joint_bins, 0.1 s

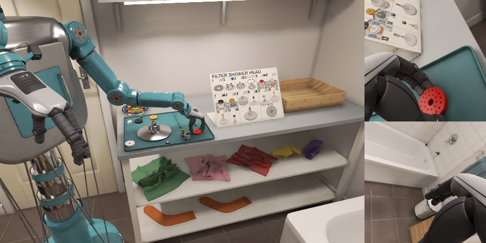R joints 66 32 -34 107 43 -109 39, 524 -216 1229, 0 0 -100, 100 0 0, 96, tips 15 -12 123, 21 106 124, 4 106 125. L joints 15 20 23 66 -11 -56 43, 423 578 819, 0 0 -100, -45 -89 0, 41, tips 15 -18 124, 24 -74 125, 7 -74 125. Torso joints 430. Base. Camera 898 -427 1465, -43 77 -47, 88 48 -3

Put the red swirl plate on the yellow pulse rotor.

128 128 128 128 128 128 128 255 128 128 128 128 128 128 128 128 128 126 128 129 136 130 122 126 71 128 128 128 128 128 128 128 128 128 128 128 128 128
